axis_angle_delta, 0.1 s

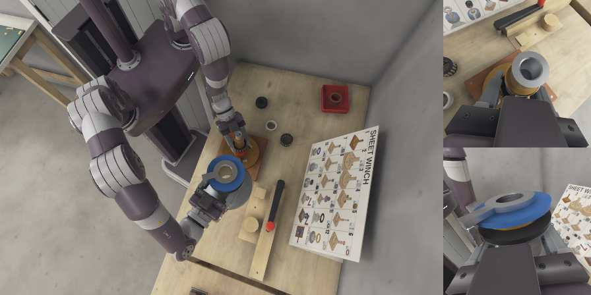R 464 -175 320, 2 100 -8, 100 -2 1, 74. L 396 -8 127, 61 -35 -71, -50 -86 -1, 51. Base. Camera 619 -305 1033, -28 26 -92, 84 54 -11

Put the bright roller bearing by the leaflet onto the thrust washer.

right position: 0.0 0.0 0.2; rotation: 0.99 -0.07 0.13 0.3; gripper: 6.5
left position: -0.1 0.0 -3.1; rotation: 0.47 0.88 -0.03 0.3; gripper: 4.1
base: 0.0 0.0 0.0
